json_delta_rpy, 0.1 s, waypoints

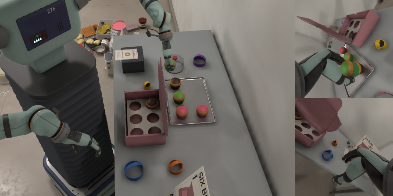R 435 -148 1011, 6 5 -100, 80 60 7, 55, tips 13 5 105, 18 73 106, 3 73 106. L 297 424 944, 18 20 -96, -74 67 0, 42, tips 13 -10 104, 17 -65 105, 3 -64 105. Base. Camera 970 -377 1880, -48 46 -75, 71 71 -2

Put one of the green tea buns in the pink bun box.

{"right": {"position": {"x": 0.4, "y": -0.1, "z": 0.0}, "grip": 0.69, "thumb": {"thumb_x": 0.1, "thumb_y": 0.7, "thumb_z": 0.0}, "index": {"index_x": 0.0, "index_y": 0.2, "index_z": 0.0}, "middle": {"middle_x": 0.0, "middle_y": 0.2, "middle_z": 0.0}}, "left": {"position": {"x": -45.3, "y": -28.6, "z": 7.4}, "rotation": {"roll": 0.0, "pitch": 0.0, "yaw": -7.0}, "grip": 0.34, "thumb": {"thumb_x": 0.0, "thumb_y": -6.6, "thumb_z": -0.3}, "index": {"index_x": -0.1, "index_y": 4.0, "index_z": -0.4}, "middle": {"middle_x": 0.1, "middle_y": 2.7, "middle_z": -0.5}}, "base": {"forward": 0.1, "left": 0.2, "turn_left": 0.0}}
